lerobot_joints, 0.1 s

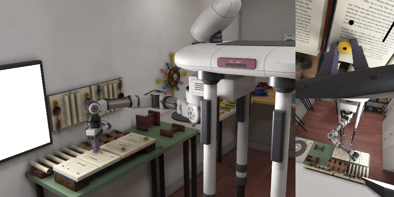R joints 25 86 -87 94 86 -93 40, 740 205 85, 0 0 -100, -48 88 0, 23. Torso joints 549. Base. Camera -456 1153 723, 64 -73 -25, -76 -65 -5
{"j1.pos": 25.0, "j2.pos": 86.0, "j3.pos": -87.2, "j4.pos": 94.4, "j5.pos": 86.3, "j6.pos": -93.0, "j7.pos": 40.3, "grip.pos": 21, "t1.pos": 549.0, "forward.pos": 0.0, "left.pos": 0.0, "turn_left.pos": 0.0}

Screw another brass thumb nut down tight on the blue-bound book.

{"j1.pos": 25.0, "j2.pos": 85.5, "j3.pos": -86.6, "j4.pos": 94.6, "j5.pos": 85.8, "j6.pos": -93.5, "j7.pos": 70.9, "grip.pos": 19, "t1.pos": 547.1, "forward.pos": -0.2, "left.pos": -0.1, "turn_left.pos": 0.0}
